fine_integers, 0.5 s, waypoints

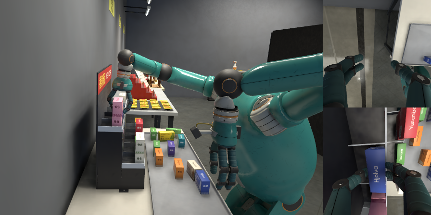R 588 -141 1021, 10 0 -100, -100 1 -10, 32, tips 0 -25 146, 12 24 147, -12 25 146. L 303 437 992, 0 0 -100, 1 -100 0, 62, tips 0 40 145, 12 -39 146, -12 -39 146. Base. Camera 524 1018 1293, -11 -97 -21, -99 10 6
58803,-14106,102104,-21644,21770,-1069,3214,0,-2457,14573,1151,2440,14682,-1152,2495,14648,30271,43705,99189,-31379,-157,67,6214,0,4030,14543,1152,-3894,14623,-1152,-3894,14623,0,0,0

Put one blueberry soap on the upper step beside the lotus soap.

58762,-14051,102339,-21646,21770,-1059,3695,0,-2770,14620,1152,2750,14705,-1151,2840,14659,30259,43703,99192,-31378,-157,66,6170,0,3974,14597,1152,-3832,14592,-1151,-3832,14592,4,0,0
